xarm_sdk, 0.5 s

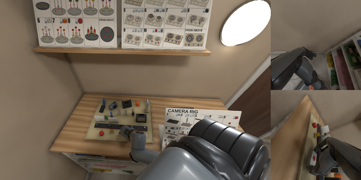R 405 -225 903, 21 -36 -91, 92 38 7, 29, tips 16 14 123, 26 74 125, 6 45 64, -14 43 56. L 245 303 690, 26 -76 -60, -49 -64 59, 96, tips 17 13 122, 29 -106 123, 6 -107 125, -18 -107 121. Base. Head -40 42. Camera 114 -54 1618, 57 -48 -67, -64 -77 0
right.set_servo_cartesian([405.4, -224.6, 903.2, 175.7, 24.3, 110.5])
right.set_gripper_position(257)
right.move_thumb(16.1, 13.8, 123.5)
right.move_index(26.0, 73.6, 124.7)
right.move_middle(5.6, 45.2, 63.5)
right.move_ring(-13.6, 43.3, 56.2)
left.set_servo_cartesian([245.3, 303.1, 689.9, 135.3, -32.7, -9.7])
left.set_gripper_position(850)
left.move_thumb(16.9, 12.7, 121.9)
left.move_index(29.1, -106.0, 123.5)
left.move_middle(5.6, -106.9, 124.6)
left.move_ring(-18.0, -107.0, 121.0)
base.move(0.0, 0.0, 0.0)
head.move(-39.9, 41.9)

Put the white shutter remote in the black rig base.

right.set_servo_cartesian([405.5, -224.4, 903.4, 175.7, 24.3, 110.6])
right.set_gripper_position(306)
right.move_thumb(15.8, 9.6, 123.5)
right.move_index(26.1, 77.6, 124.8)
right.move_middle(5.6, 45.2, 63.4)
right.move_ring(-13.5, 43.3, 56.1)
left.set_servo_cartesian([245.6, 303.2, 690.1, 135.3, -32.7, -9.7])
